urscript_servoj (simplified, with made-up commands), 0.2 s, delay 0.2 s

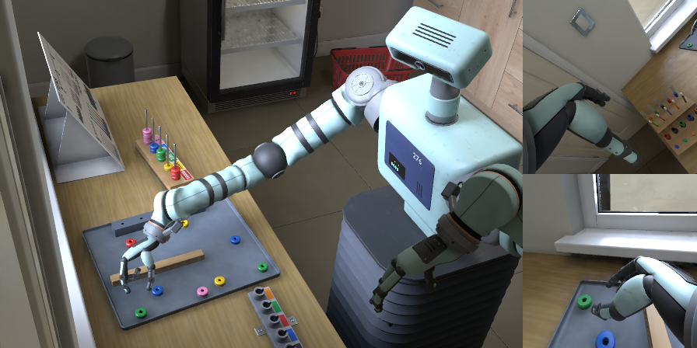R joints 56 18 -17 52 62 -46 45, 715 -88 50, 12 70 -70, 99 -17 0, 21, tips 13 16 105, 13 62 106, 5 37 62. L joints 5 104 45 111 134 -108 66, 404 390 426, 0 0 -100, -100 0 0, 81, tips 13 10 103, 18 -89 104, 3 -90 105. Torso joints 208. Base. Camera 889 870 1137, -34 -71 -62, -92 39 6
right: servoj([0.9798, 0.3076, -0.2937, 0.8995, 1.0881, -0.7971, 0.7797])
right: rq_move(190)
right: set_thumb([0.013, 0.016, 0.105])
right: set_index([0.013, 0.062, 0.106])
right: set_middle([0.005, 0.037, 0.062])
left: servoj([0.0915, 1.8138, 0.7855, 1.9398, 2.3404, -1.8873, 1.1572])
left: rq_move(0)
left: set_thumb([0.013, 0.010, 0.103])
left: set_index([0.018, -0.089, 0.104])
left: set_middle([0.003, -0.090, 0.105])
set_torso([0.208])
set_base([0.000, 0.000, 0.0000])

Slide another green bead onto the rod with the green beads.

right: servoj([1.0465, 0.2198, -0.3116, 0.7147, 1.0721, -0.6732, 0.6832])
right: rq_move(189)
right: set_index([0.012, 0.063, 0.106])
